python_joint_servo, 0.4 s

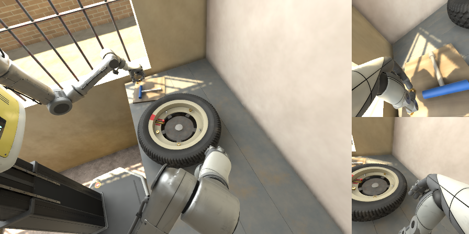R joints 16 39 -2 116 66 -85 8, 567 -288 256, -17 30 -94, 87 50 0, 80, tips 11 2 134, 25 99 135, 7 99 135, -11 100 131. L joints 0 12 14 104 20 -71 -13, 523 441 56, 0 1 -100, -100 3 0, 0, tips 18 -39 122, 19 -62 124, 7 -47 70, -11 -45 62. Torso joints 886. Base. Camera 481 -449 768, 15 58 -80, 91 -40 -12
right.servo_j([0.283, 0.682, -0.042, 2.026, 1.154, -1.482, 0.139])
right.gripper.move(0.080)
right.move_thumb(0.011, 0.002, 0.134)
right.move_index(0.025, 0.099, 0.135)
right.move_middle(0.007, 0.099, 0.135)
right.move_ring(-0.011, 0.100, 0.131)
left.servo_j([0.007, 0.211, 0.249, 1.815, 0.347, -1.231, -0.224])
left.gripper.move(0.000)
left.move_thumb(0.018, -0.039, 0.122)
left.move_index(0.019, -0.062, 0.124)
left.move_middle(0.007, -0.047, 0.070)
left.move_ring(-0.011, -0.045, 0.062)
torso.move(0.886)
base.move(0.000, 0.000, 0.000)

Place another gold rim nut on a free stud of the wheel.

right.servo_j([0.283, 0.682, -0.043, 2.024, 1.154, -1.482, 0.138])
right.move_thumb(0.011, 0.003, 0.134)
left.servo_j([0.051, 0.211, 0.124, 2.014, 0.177, -1.435, 0.069])
left.move_thumb(0.019, -0.044, 0.120)
left.move_index(0.019, -0.059, 0.122)
left.move_middle(0.007, -0.048, 0.069)
